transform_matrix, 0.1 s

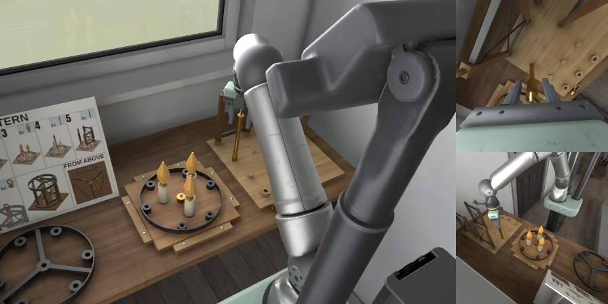R 607 -200 936, 0 -1 -100, -76 -64 1, 43. Camera -203 416 1719, 60 -44 -67, -51 -85 10
matrix: 0.645 -0.764 -0.003 0.607 -0.764 -0.645 -0.005 -0.200 0.002 0.006 -1.000 0.936; gripper: 0.043

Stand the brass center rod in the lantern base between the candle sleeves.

gripper: 0.003
